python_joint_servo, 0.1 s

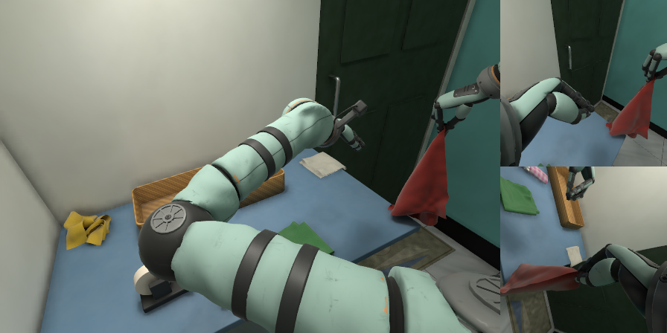R joints 83 75 -35 141 118 -118 89, 407 -182 1071, 13 -24 -96, 88 47 0, 0, tips 12 36 104, 17 43 106, 3 37 104. L joints 84 65 -58 117 106 -46 74, 465 9 1057, -32 -66 -68, -90 44 0, 0, tips 9 -37 102, 19 -37 104, 3 -44 107. Torso joints 197. Base. Camera 86 427 1370, 77 -31 -56, -42 -91 -8
right.servo_j([1.450, 1.305, -0.618, 2.462, 2.056, -2.067, 1.555])
right.gripper.move(0.000)
right.move_thumb(0.012, 0.036, 0.104)
right.move_index(0.017, 0.043, 0.106)
right.move_middle(0.003, 0.037, 0.104)
left.servo_j([1.473, 1.129, -1.013, 2.042, 1.853, -0.808, 1.297])
left.gripper.move(0.000)
left.move_thumb(0.009, -0.037, 0.102)
left.move_index(0.019, -0.037, 0.104)
left.move_middle(0.003, -0.044, 0.107)
torso.move(0.197)
base.move(0.000, 0.000, 0.000)

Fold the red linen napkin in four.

right.servo_j([1.492, 1.305, -0.634, 2.448, 2.086, -2.085, 1.561])
right.move_thumb(0.015, 0.058, 0.094)
right.move_index(0.016, 0.026, 0.098)
right.move_middle(0.004, 0.032, 0.101)
left.servo_j([1.482, 1.132, -1.013, 2.040, 1.872, -0.832, 1.269])
left.move_thumb(0.010, -0.034, 0.103)
left.move_index(0.021, -0.042, 0.105)
left.move_middle(0.004, -0.043, 0.105)
